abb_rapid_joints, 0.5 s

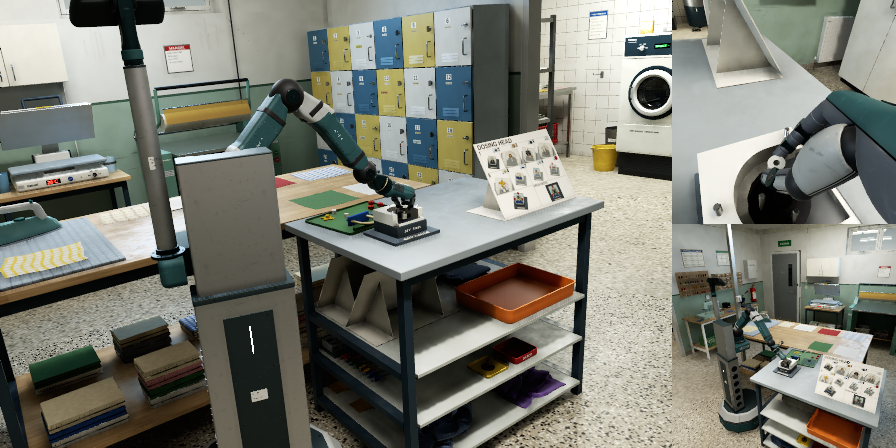R joints 81 35 109 -13 51, 200 -623 96, 52 -28 -81, -48 -88 0, 5, tips 15 32 124, 16 60 125, 7 44 63. Torso joints 641. Base. Camera -1511 136 624, 92 -27 -29, -31 -95 -8
MoveAbsJ [80.5,35.3,108.5,-13.4,50.5], vmax, fine, tool0;
g_MoveTo 4.6;
Set_thumb [15.3,32.5,124.4];
Set_index [15.7,59.7,125.5];
Set_middle [6.8,44.5,63.1];
Set_torso [641.3];
Set_base [0.0,0.0,0.0];

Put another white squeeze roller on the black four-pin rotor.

g_MoveTo 8.2;
Set_thumb [15.4,29.5,124.5];
Set_index [15.4,63.4,125.8];
Set_middle [6.7,44.6,63.1];
